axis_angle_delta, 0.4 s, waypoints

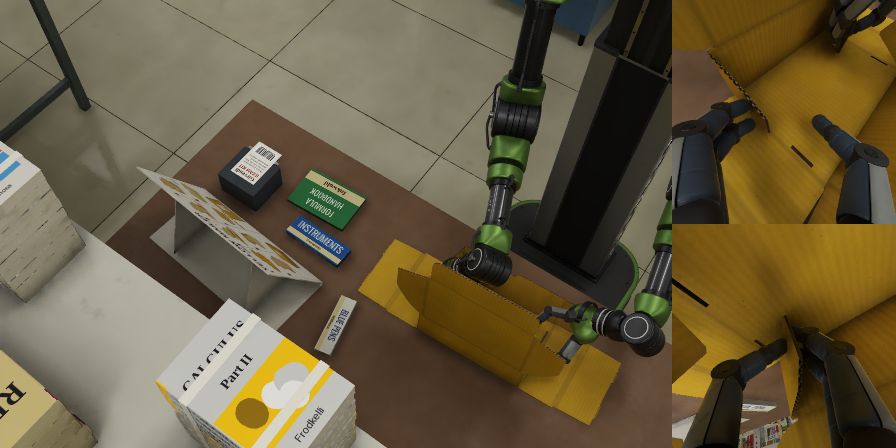R 575 -82 30, 35 2 -94, 40 90 17, 0, tips 0 -3 140, 12 10 148, -12 8 146. L 513 131 51, 55 -55 -63, -72 -69 -3, 65, tips 0 40 146, 12 -45 146, -12 -39 146. Base. Camera 1323 248 1730, -40 -34 -85, -61 79 -3

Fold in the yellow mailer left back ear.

right position: -0.2 -0.1 -1.1; rotation: -0.05 1.00 0.09 1.3; thumb: 0.0 2.3 -1.4; index: 0.0 -2.8 -1.6; middle: 0.0 -2.6 -1.3
left position: 3.7 -7.1 -0.1; rotation: 0.62 0.58 0.53 3.6; gripper: 6.0; thumb: 0.0 0.0 -0.1; index: 0.0 1.0 0.0; middle: 0.0 0.0 0.0
base: 0.0 0.0 0.0
